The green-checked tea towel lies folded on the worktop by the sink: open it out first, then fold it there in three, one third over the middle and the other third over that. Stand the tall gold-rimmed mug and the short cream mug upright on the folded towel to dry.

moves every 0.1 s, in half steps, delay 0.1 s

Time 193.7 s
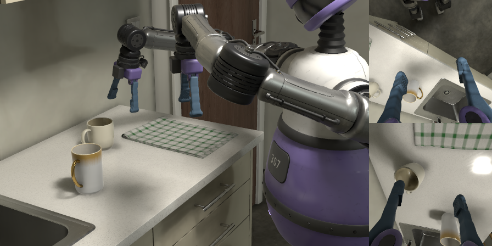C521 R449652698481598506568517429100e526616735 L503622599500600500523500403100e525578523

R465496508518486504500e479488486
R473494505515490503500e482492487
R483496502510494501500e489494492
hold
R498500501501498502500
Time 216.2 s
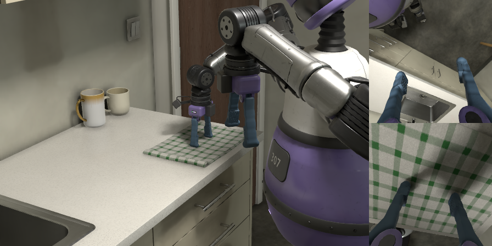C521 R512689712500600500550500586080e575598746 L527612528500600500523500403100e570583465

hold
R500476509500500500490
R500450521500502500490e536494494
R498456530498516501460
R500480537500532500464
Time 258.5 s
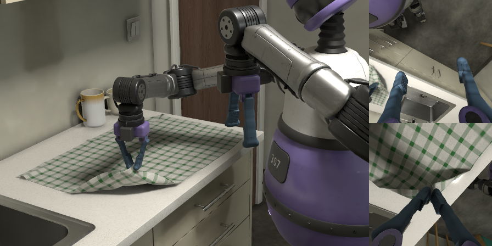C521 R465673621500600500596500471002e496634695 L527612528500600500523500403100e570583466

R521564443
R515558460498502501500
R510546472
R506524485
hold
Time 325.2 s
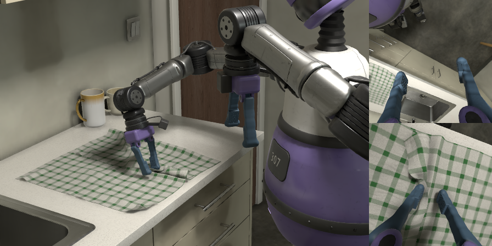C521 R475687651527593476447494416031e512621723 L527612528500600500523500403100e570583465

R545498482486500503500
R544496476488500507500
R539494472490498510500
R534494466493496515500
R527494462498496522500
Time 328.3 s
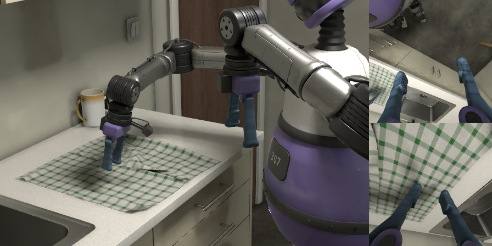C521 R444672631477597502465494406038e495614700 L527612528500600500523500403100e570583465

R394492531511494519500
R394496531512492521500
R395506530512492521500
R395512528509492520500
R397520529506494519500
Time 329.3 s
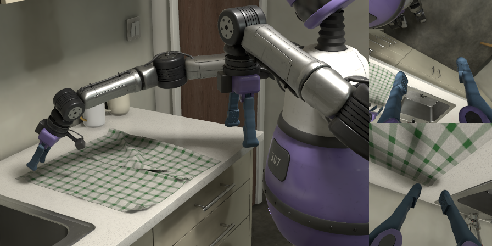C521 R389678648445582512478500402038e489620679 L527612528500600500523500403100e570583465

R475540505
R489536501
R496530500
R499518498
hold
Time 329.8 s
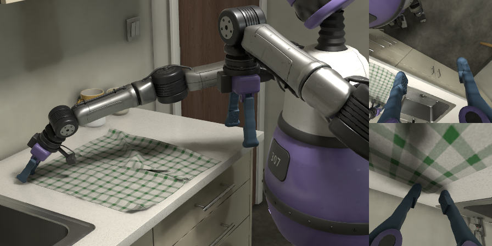C521 R381688650440579513480500402038e489627669 L527612528500600500523500403100e570583465

hold
hold
R500508500499500498462
R500510500
R502512499
hold
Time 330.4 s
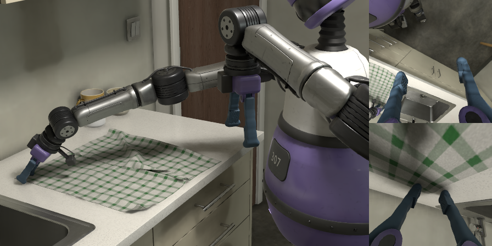C521 R381688650440579513480501402037e489627668 L528612528500600500523500403100e570583465

hold
hold
hold
hold
hold
R503494501
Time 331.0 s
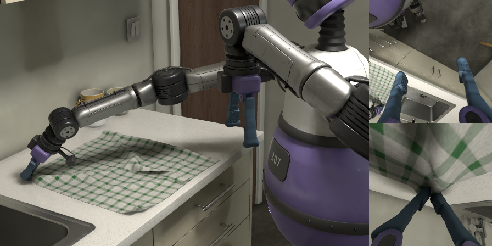C521 R381689650440579513480500402001e489628668 L528612528500600500523500403100e570583465

R505480504499502498500
R506464511
R510452515497504499500e495466541
R515444524496506497500
R521442534495508496500
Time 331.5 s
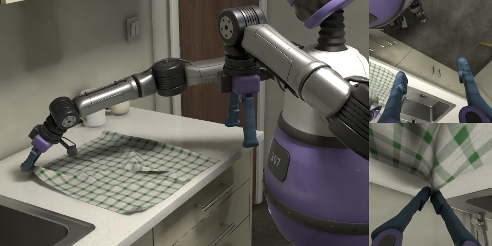C521 R383680652440579513478499403001e489623675 L527612528500600500523500403100e570583465

R527442545493510495500
R535442556492514493500
R544442567492516493500
R549448578489518492500
R555458588486520492500
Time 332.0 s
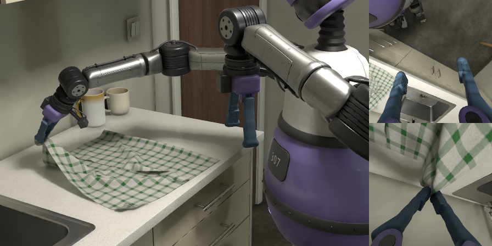C521 R393664667446583514466494406001e493614694 L527612528500600500523500403100e570583465

R558468594486522492500e543480583
R561480599484522491500e551486581
R565492601484522491500e559496579
R565508601483522493500e562502576
R560522597484522495500e562502567
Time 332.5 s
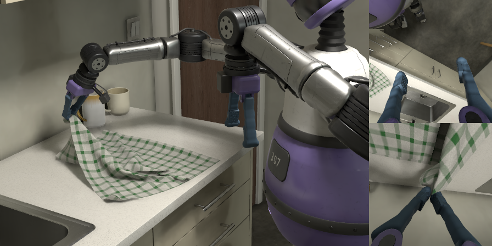C521 R410658693454588512447484417001e506610717 L527612528500600500523500403100e570583465

R555532588485520494500e558510552
R550540580486518496500e555512545
R544550572487516498500
R538554561490512499500
R530556550492510498500
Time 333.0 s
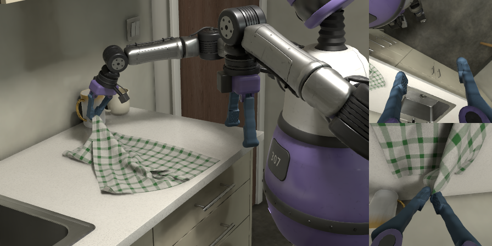C521 R424669716459591507433475430001e522613732 L527612528500600500523500403100e570583465

R523556538495508498500
R517552527497506499500
R512548518497504499500
R507540512
R503530505
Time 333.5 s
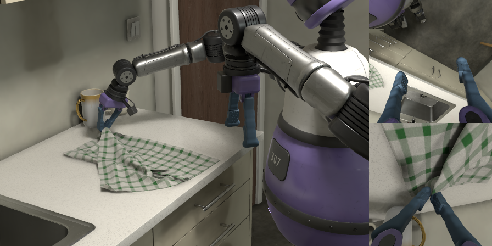C521 R429683724460592506429473435001e528615735 L527612528500600500523500403100e570583465

R500516500
hold
R500500500
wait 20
R500500500498502501540
R500500500498502501540
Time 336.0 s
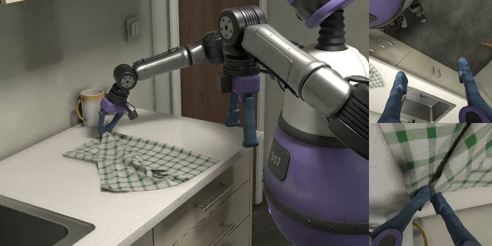C521 R429686724460592506429473435001e528616735 L527612528500600500523500403100e570583465

R500500500500500500540
R500500500500500500540
R500500500500500500534
hold
hold
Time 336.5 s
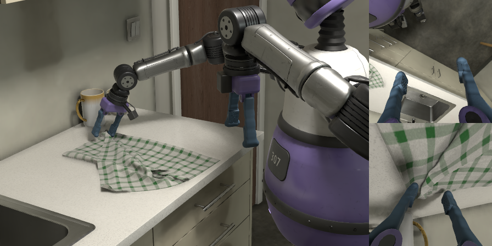C521 R429686724460591505429473435050e528616735 L527612528500600500523500403100e570583465

hold
R501500502502500499500
R505502502506500490500
R511504503512502480500
R515504506517504473500
R517504511519504469500
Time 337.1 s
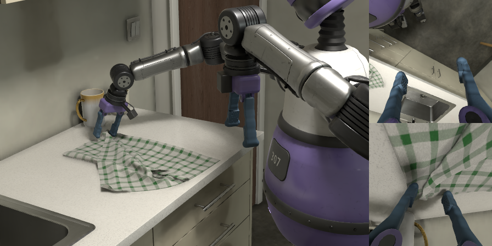C521 R431687725469595511426484435050e525616734 L527612528500600500523500403100e570583465

R524502514517506468500e463494475
R532500521514508467500
R542496532509508470500
R552496537505506477500
R554492541504504482500
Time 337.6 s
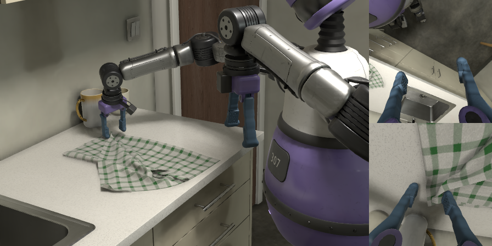C521 R440687731498597524422514439050e518616728 L527612528500600500523500403100e570583466

R552486533500502488500
R541468512494500497500
R528450489488496502500
R520446478486496503500
R514452479489496504500
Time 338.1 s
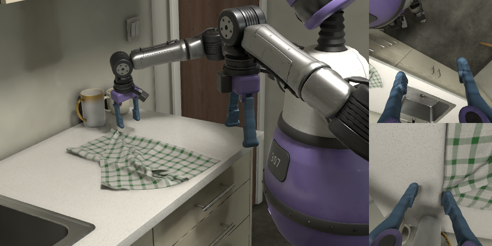C521 R451678734503598519423515438050e527613735 L527612528500600500523500403100e570583465

R507472487
hold
R500500500499500498500
hold
R499500494500500500486
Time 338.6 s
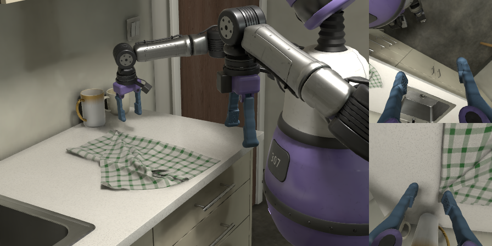C521 R452673732502599515424511436050e530612737 L527612528500600500523500403100e570583465

R497500465497498499500
R494500435494494497500
R493500413493492495500
R491500400491490496500e466496480
R491500396491490496500e464494476
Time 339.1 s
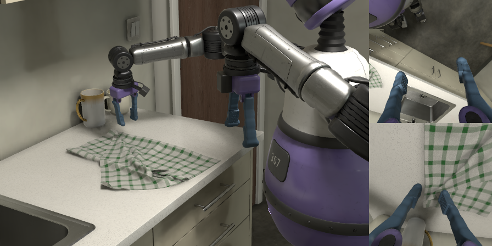C521 R451673717504599511427510432036e526613735 L527612528500600500523500403100e570583465

R491500396491492496500
R492500395491490496500
R491500396491490496500
R491500396491490496500
R492500395491490496500
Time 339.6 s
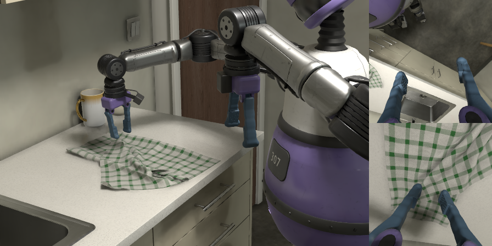C521 R448673688507600503434507425036e515613727 L527612528500600500523500403100e570583465

R491498396491492496500e457502455
R492498397490492494500e453498448
R492498397490490494500e457500446
R491500396491490496500
R491500396491490496500
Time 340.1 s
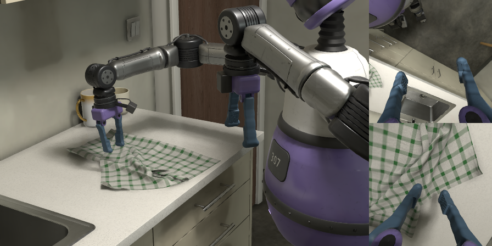C521 R446673659512599496442503419036e503614713 L527612528500600500523500403100e570583465

R492502397491490496500
R492512402492494498500
R493528413495496498500
R496548438e484520454
R498558467e491520471
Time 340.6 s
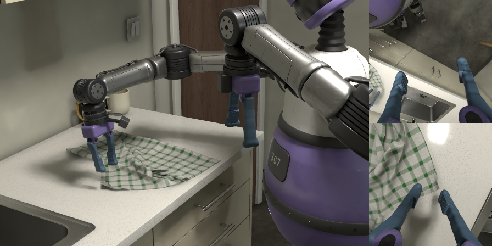C521 R444677633516598491447500415036e493617695 L527612528500600500523500403100e570583465

R499556487
R501544497
R500524500
hold
hold
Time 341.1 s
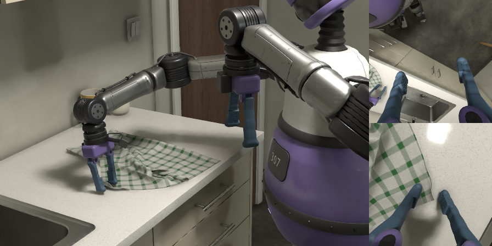C521 R444688630515598490447500415036e492622691 L527612528500600500523500403100e570583465

hold
hold
R500500500500500500464
hold
hold
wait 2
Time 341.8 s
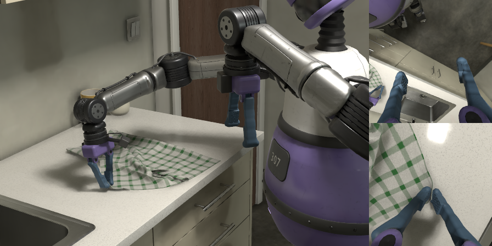C521 R444688630515598490447500415001e492622691 L527612528500600500523500403100e570583465

hold
hold
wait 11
R501490502
R502476504
R505466509500502500500
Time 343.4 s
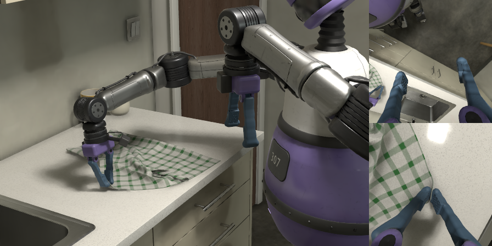C521 R444687631515598490447500415001e492622691 L527612528500600500523500403100e570583465

R510460510498504501500
R518456515497506499500
R527452520496508497500
R535448526496510497500
R544448531496512497500e525472555
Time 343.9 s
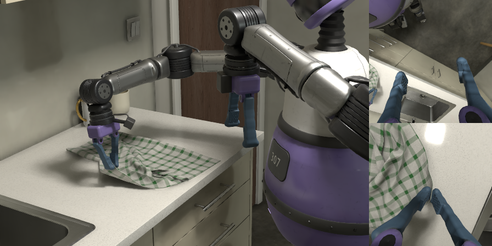C521 R449675635515598487442498418001e495618699 L527612528500600500523500403100e570583465

R556448536495516496500
R566452541494518494500
R575458546493520495500
R583466548492524493500
R590476551491526491500
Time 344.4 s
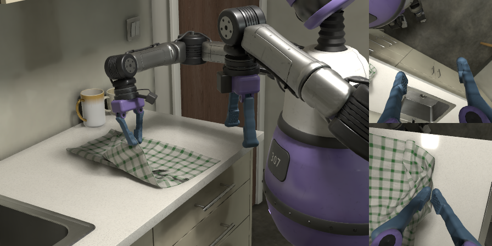C521 R466662646514597479430495429001e506613717 L527612528500600500523500403100e570583465

R593486554491526491500
R596498555492524489500
R597508552492524489500
R595518548492524489500
R588528545492524489500
